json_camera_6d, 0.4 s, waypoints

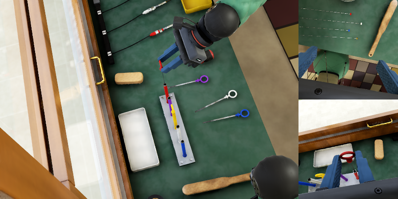R 43 -100 1242, -68 48 55, -25 -86 45, 27. L 257 236 980, 13 44 89, -24 -85 46, 110. Camera 1311, -13 -44 -89
{"right": {"position": [0.043, -0.100, 1.242], "rotation": [-0.690, -0.174, -0.702, -0.245, -0.857, 0.453], "gripper": 0.027}, "left": {"position": [0.257, 0.236, 0.980], "rotation": [-0.962, 0.274, 0.004, -0.241, -0.853, 0.463], "gripper": 0.110}}

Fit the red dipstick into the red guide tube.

{"right": {"position": [0.050, -0.073, 1.293], "rotation": [-0.691, -0.188, -0.698, -0.238, -0.853, 0.465], "gripper": 0.000}, "left": {"position": [0.257, 0.237, 0.980], "rotation": [-0.962, 0.274, 0.004, -0.241, -0.853, 0.462], "gripper": 0.110}}
